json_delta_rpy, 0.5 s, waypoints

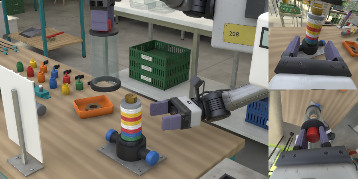R 651 -250 367, 0 -1 -100, -96 -28 0, 35. L 574 -123 109, 75 -66 0, -66 -75 0, 74. Base. Camera 1366 242 582, -79 -45 -41, -49 87 0

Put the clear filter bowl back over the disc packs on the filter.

{"right": {"position": {"x": -11.9, "y": 66.2, "z": -1.9}, "rotation": {"roll": 0.3, "pitch": 0.1, "yaw": 36.2}, "grip": 0.00}, "left": {"position": {"x": 0.2, "y": -0.2, "z": -0.2}, "rotation": {"roll": 0.1, "pitch": 0.1, "yaw": 0.0}}, "base": {"forward": 0.0, "left": 0.1, "turn_left": 0.0}}
